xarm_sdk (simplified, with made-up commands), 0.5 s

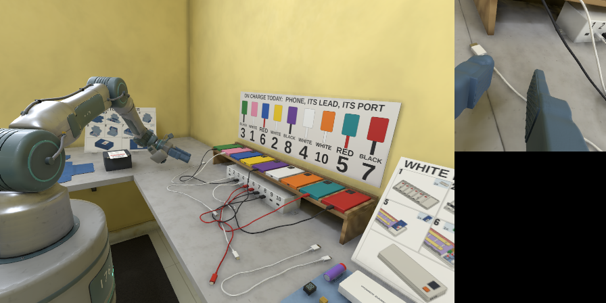R 389 625 51, 88 -21 -43, -22 -98 3, 40. Base. Camera 351 -493 426, 21 94 -28, 98 -21 4
arm.set_servo_cartesian([388.7, 625.2, 51.3, 175.4, -64.6, -8.3])
arm.set_gripper_position(376)
base.move(0.0, 0.0, 0.0)

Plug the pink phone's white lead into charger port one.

arm.set_servo_cartesian([404.3, 621.1, 47.3, 164.1, -69.1, -0.6])
base.move(-0.1, -0.1, 0.0)
